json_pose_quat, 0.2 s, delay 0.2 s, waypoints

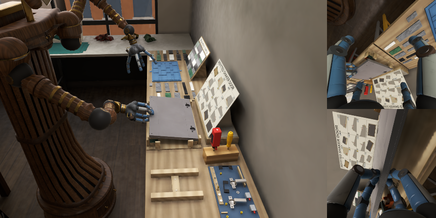R 618 171 96, 90 31 -30, -42 46 -78, 15, tips 0 -17 173, 17 11 177, 5 18 177, -12 -10 173. L 440 547 252, 37 -20 -91, -22 93 -30, 195, tips 0 110 179, 110 0 179, 0 -110 179, -110 0 179. Base. Camera 1027 -1150 1097, -20 80 -57, 97 24 -1
{"right": {"position": [0.618, 0.171, 0.096], "rotation": [0.561, -0.486, 0.644, -0.183], "gripper": 0.015, "thumb": [0.000, -0.017, 0.173], "index": [0.017, 0.011, 0.177], "middle": [0.005, 0.018, 0.177], "ring": [-0.012, -0.010, 0.173]}, "left": {"position": [0.440, 0.547, 0.252], "rotation": [0.173, -0.134, 0.967, -0.130], "gripper": 0.195, "thumb": [0.000, 0.110, 0.179], "index": [0.110, 0.000, 0.179], "middle": [0.000, -0.110, 0.179], "ring": [-0.110, 0.000, 0.179]}, "base": [0.000, 0.000, 0.000]}

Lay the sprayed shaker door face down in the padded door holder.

{"right": {"position": [0.618, 0.170, 0.079], "rotation": [0.559, -0.486, 0.647, -0.183], "gripper": 0.001, "thumb": [0.000, 0.000, 0.163], "index": [-0.019, 0.000, 0.150], "middle": [0.000, -0.017, 0.151], "ring": [0.016, 0.000, 0.152]}, "left": {"position": [0.440, 0.548, 0.251], "rotation": [0.174, -0.138, 0.966, -0.128], "index": [0.110, 0.000, 0.178], "ring": [-0.111, 0.000, 0.179]}, "base": [0.000, 0.000, -0.001]}
